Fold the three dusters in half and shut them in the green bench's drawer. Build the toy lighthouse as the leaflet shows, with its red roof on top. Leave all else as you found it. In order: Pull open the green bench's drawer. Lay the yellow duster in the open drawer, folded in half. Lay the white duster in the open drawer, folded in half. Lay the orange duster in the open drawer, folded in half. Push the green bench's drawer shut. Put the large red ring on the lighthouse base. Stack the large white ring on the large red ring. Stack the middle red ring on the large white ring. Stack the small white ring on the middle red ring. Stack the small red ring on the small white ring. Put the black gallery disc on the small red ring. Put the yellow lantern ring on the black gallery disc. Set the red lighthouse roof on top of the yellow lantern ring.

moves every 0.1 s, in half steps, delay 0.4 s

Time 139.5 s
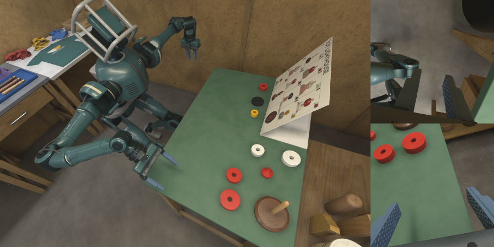C553 R471657305568565465455500411094e356635320 L495661497500600500589500454032e467634563

B547508500
B539507500
B530505500
B520503500
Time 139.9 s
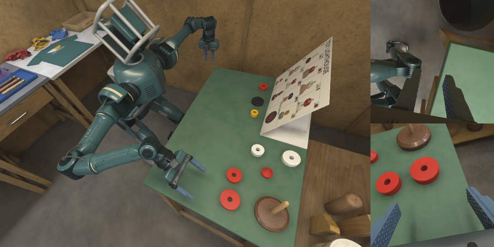C553 R497657297568565465455500411094e383635311 L521661489500600500589500454032e494634555

B510502500
hold
hold
hold
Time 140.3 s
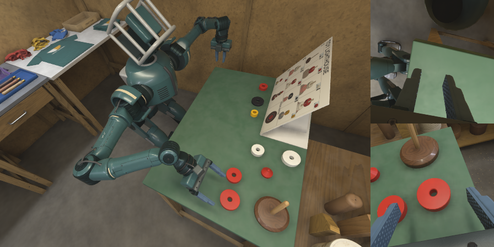C553 R512657292568565465455500411094e399635306 L536661484499600500589501454032e510634550

hold
hold
E497497
E483481
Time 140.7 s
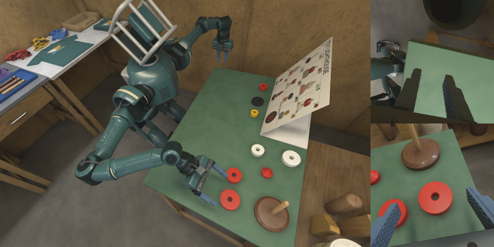C553 R513657292568564465455500411094e402635306 L537661484500600500589500454032e513634549

E462455
E446435
E446434
E462455
hold
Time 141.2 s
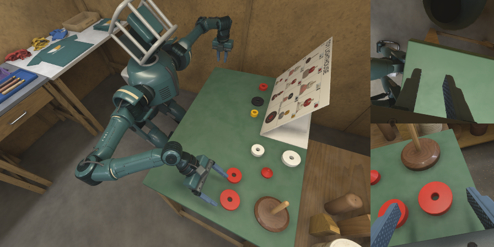C553 R513657292568564465455500411094e402635306 L537661484500600500589500454032e513634549

hold
hold
hold
hold
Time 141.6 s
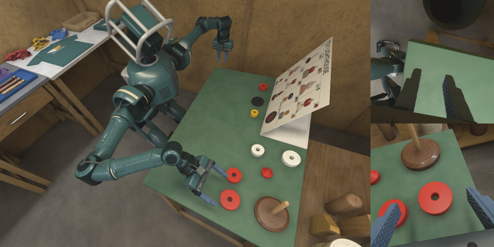C553 R513657292568564465455500411094e402635306 L537661484500600500589500454032e513634549

hold
R504506499500500500491
R509514495
R515520492
R515522492
R517526493
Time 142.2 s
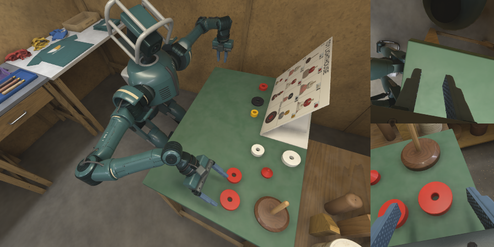C553 R513657292568564465455500411094e402635306 L537661484500600500589500454032e513634549

R519528491
R520530490
R519530488
R516532491
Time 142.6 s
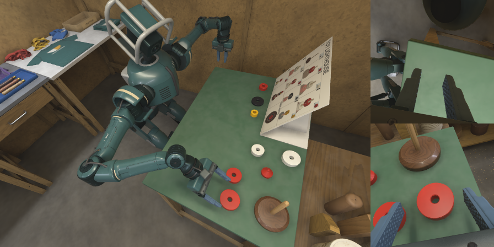C553 R516661291568564465455500411085e404636305 L537661484500600500589500454032e513634549

R513530494
R510530496
R507528496
R504526496
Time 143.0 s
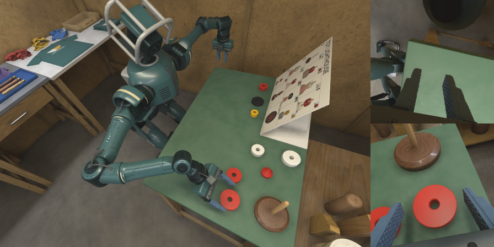C553 R520667289568565465455500411085e407637304 L537661484500600500589500454032e513634549

R506520498
R503512500
hold
hold
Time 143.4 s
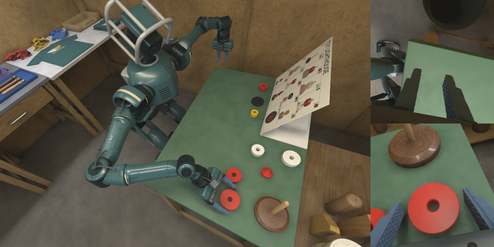C553 R522674287568565465455500411085e409638304 L537661484500600500589500454032e513634549

hold
R500500500500500500493
hold
hold
R500500500500500500493
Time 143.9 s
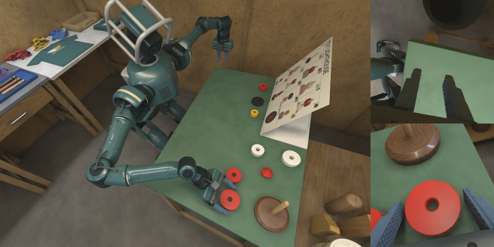C553 R523676287568565465455500411085e410639304 L537661484500600500589500454032e513634549

hold
R500500500500500500493
hold
R500500500500500500493
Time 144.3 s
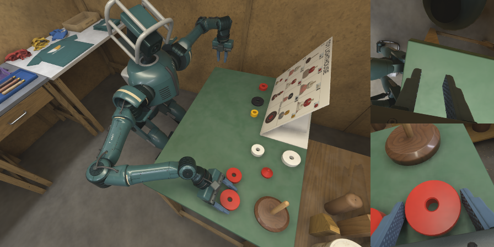C553 R523676287568565465455500411078e410639304 L537661484500600500589500454032e513634549

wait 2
R501484499
R501470499
R504458499
R504454499
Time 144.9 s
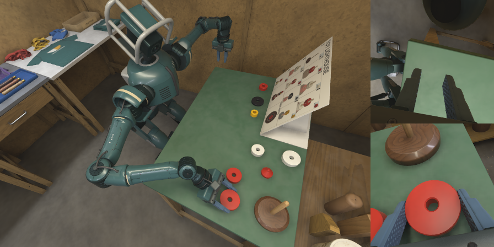C553 R523676287568565465455500411070e410639304 L537661484500600500589500454032e513634549

R509444498
R510440496
R513438497e518478500
R517436498e521474500
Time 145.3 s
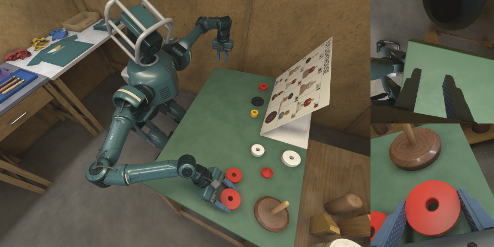C553 R523672287568565465455500411070e410638304 L537661484500600500589500454032e513634549

R521434497
R523434496
R524436494
R526438496
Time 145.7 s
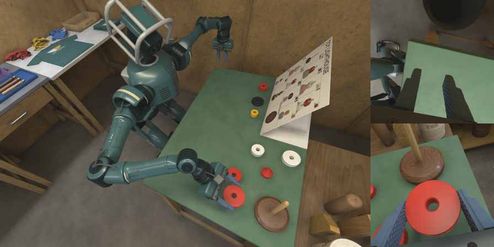C553 R525660287568565465455500411070e413635304 L537661484500600500589500454032e513634549

R530446495
R532452493
R535460491
R535466491
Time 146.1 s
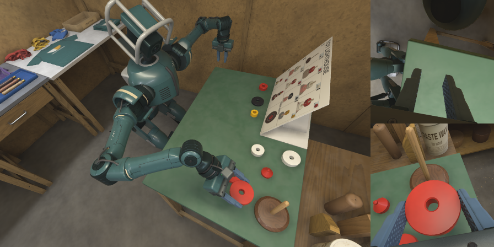C553 R529647286568565465455500411070e420630304 L537661484500600500589500454032e513634549

R533472492
R529478493
R516486497
hold
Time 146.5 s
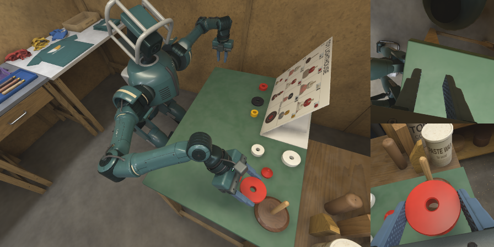C553 R537635284568565465455500411070e429626305 L537661484500600500589500454032e513634549

hold
hold
hold
hold
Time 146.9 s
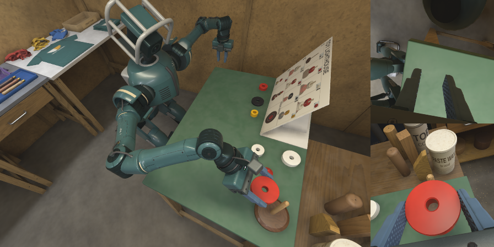C553 R542630283568565465455500411070e435623307 L537661484500600500589500454032e513634549

R510502494
R523502487
R534502484
R538500482
R538500480
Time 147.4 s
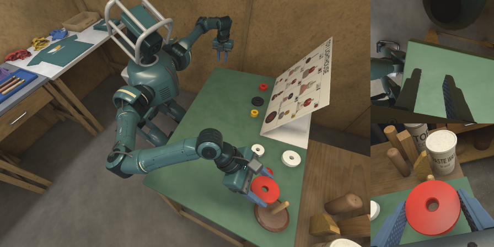C553 R542630283568564465454500411070e435623307 L537661484500600500589500454032e513634549

R538502480
R534500481
R528500486
R515500492
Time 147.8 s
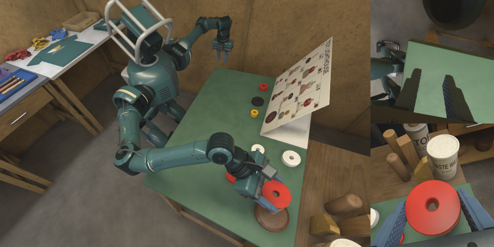C553 R549630279568565465455500411070e442623308 L537661484500600500589500454032e513634549

hold
R500498500
hold
hold
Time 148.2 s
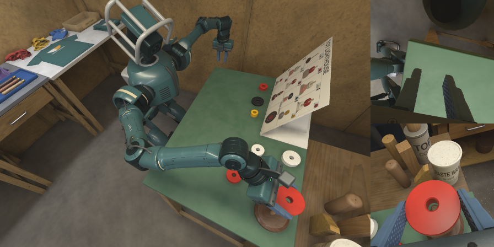C553 R556631276568565465455500411070e450622311 L537661484500600500589500454032e513634549

R500504500
R503508500
R503514500
R503516500
R500518500
R499518499
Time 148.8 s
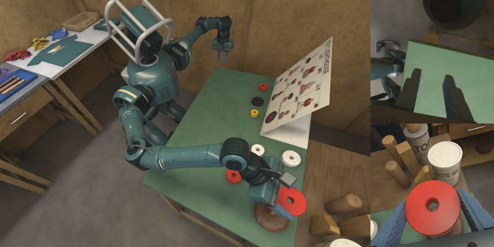C553 R556631276568564465455500411070e450622312 L537661484500600500589500454032e513634549

R499516499
R500514500
R500514500
R500512500
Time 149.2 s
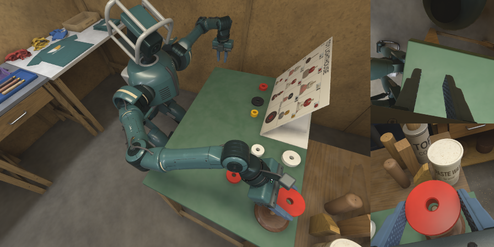C553 R557634276568564465455500411070e450624311 L537661484500600500589500454032e513634549

hold
hold
hold
R500510500
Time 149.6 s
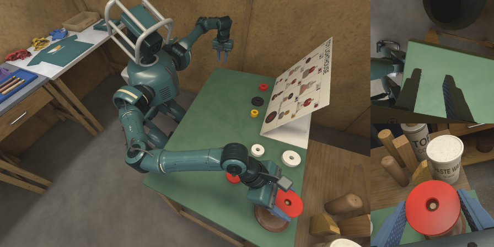C553 R557637276568564465454500411070e449625311 L537661484500600500589500454032e513634549

R500520500
R500530500
R500532500e490508495
R500538500
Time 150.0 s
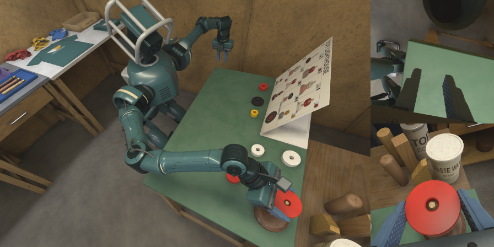C553 R557638276568564465454500411070e449626310 L537661484500600500589500454032e513634549

R500538500
R500538500
R500534500
R500530500
